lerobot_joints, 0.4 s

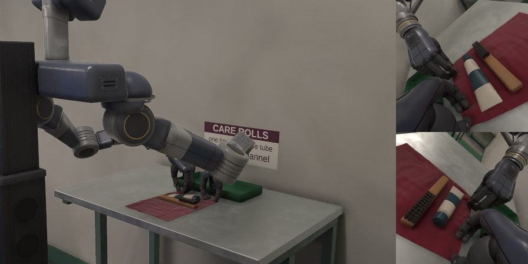R joints 21 67 -71 47 96 -73 -72, 591 -81 15, 0 0 -100, 4 100 0, 25, tips 15 27 124, 24 67 126, 6 67 125, -10 40 66, -22 39 60. L joints 15 62 -54 45 81 -78 -72, 592 60 14, 0 -1 -100, -2 100 -1, 14, tips 16 -35 123, 23 -64 125, 6 -63 124, -10 -41 60, -22 -41 54. Torso joints 532. Base. Camera -655 -1017 521, 77 62 -17, 63 -78 2
{"right_j1.pos": 21.2, "right_j2.pos": 67.0, "right_j3.pos": -71.4, "right_j4.pos": 46.8, "right_j5.pos": 95.8, "right_j6.pos": -72.6, "right_j7.pos": -71.6, "right_grip.pos": 26, "right_thumb_x.pos": 14.9, "right_thumb_y.pos": 26.6, "right_thumb_z.pos": 124.3, "right_index_x.pos": 23.6, "right_index_y.pos": 66.9, "right_index_z.pos": 125.6, "right_middle_x.pos": 6.4, "right_middle_y.pos": 66.9, "right_middle_z.pos": 125.4, "right_ring_x.pos": -9.9, "right_ring_y.pos": 40.1, "right_ring_z.pos": 65.8, "right_little_x.pos": -21.6, "right_little_y.pos": 39.2, "right_little_z.pos": 59.6, "left_j1.pos": 14.8, "left_j2.pos": 61.7, "left_j3.pos": -54.1, "left_j4.pos": 44.7, "left_j5.pos": 80.9, "left_j6.pos": -78.4, "left_j7.pos": -72.0, "left_grip.pos": 14, "left_thumb_x.pos": 15.7, "left_thumb_y.pos": -34.9, "left_thumb_z.pos": 122.9, "left_index_x.pos": 23.4, "left_index_y.pos": -63.9, "left_index_z.pos": 124.6, "left_middle_x.pos": 6.3, "left_middle_y.pos": -63.4, "left_middle_z.pos": 124.4, "left_ring_x.pos": -9.8, "left_ring_y.pos": -40.6, "left_ring_z.pos": 60.1, "left_little_x.pos": -21.7, "left_little_y.pos": -40.8, "left_little_z.pos": 54.5, "t1.pos": 532.3, "forward.pos": 0.0, "left.pos": 0.0, "turn_left.pos": 0.0}

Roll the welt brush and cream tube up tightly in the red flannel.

{"right_j1.pos": 20.8, "right_j2.pos": 66.8, "right_j3.pos": -71.4, "right_j4.pos": 46.6, "right_j5.pos": 95.6, "right_j6.pos": -72.4, "right_j7.pos": -71.4, "right_grip.pos": 10, "right_thumb_x.pos": 14.8, "right_thumb_y.pos": 34.1, "right_thumb_z.pos": 124.3, "right_index_x.pos": 23.7, "right_index_y.pos": 57.6, "right_index_z.pos": 125.4, "right_middle_x.pos": 6.5, "right_middle_y.pos": 58.2, "right_middle_z.pos": 125.5, "right_ring_x.pos": -10.2, "right_ring_y.pos": 40.2, "right_ring_z.pos": 66.4, "right_little_x.pos": -21.1, "right_little_y.pos": 39.3, "right_little_z.pos": 59.8, "left_j1.pos": 14.3, "left_j2.pos": 61.7, "left_j3.pos": -54.2, "left_j4.pos": 44.2, "left_j5.pos": 80.6, "left_j6.pos": -78.2, "left_j7.pos": -71.9, "left_grip.pos": 0, "left_thumb_x.pos": 16.7, "left_thumb_y.pos": -44.5, "left_thumb_z.pos": 120.3, "left_index_x.pos": 22.7, "left_index_y.pos": -56.6, "left_index_z.pos": 123.6, "left_middle_x.pos": 6.3, "left_middle_y.pos": -57.5, "left_middle_z.pos": 122.9, "left_ring_x.pos": -9.8, "left_ring_y.pos": -42.3, "left_ring_z.pos": 57.0, "left_little_x.pos": -21.8, "left_little_y.pos": -41.9, "left_little_z.pos": 51.6, "t1.pos": 531.9, "forward.pos": -0.2, "left.pos": 0.0, "turn_left.pos": 0.0}
